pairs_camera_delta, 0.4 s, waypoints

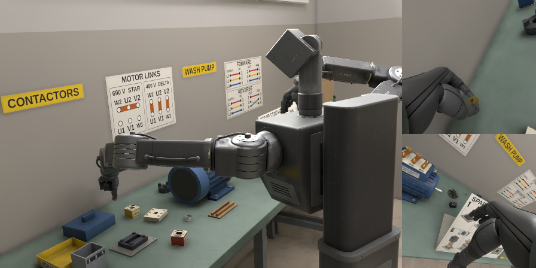R 344 -82 1512, 7 97 23, -55 -16 82, 81, tips 13 -10 103, 18 89 104, 3 90 105, -11 90 102, -24 88 86. L -319 228 1469, 6 97 23, 41 19 -89, 5, tips 12 -26 104, 13 -51 105, 6 -37 56, -8 -34 51, -17 -34 45. Base. Camera 599, -7 -97 -23

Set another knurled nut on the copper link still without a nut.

R: position x=+1 y=+0 z=+0 | L: position x=+79 y=-86 z=+20 rotation rx=-0.3 ry=-3.9 rz=-1.2 grip=-5 thumb thumb_x=+1 thumb_y=-13 thumb_z=-4 index index_x=+2 index_y=+13 index_z=-4 middle middle_x=+0 middle_y=+0 middle_z=-2 ring ring_x=+0 ring_y=+0 ring_z=-2 little little_x=+0 little_y=+1 little_z=-1 | base forward=+0 left=+0 turn_left=+0.0
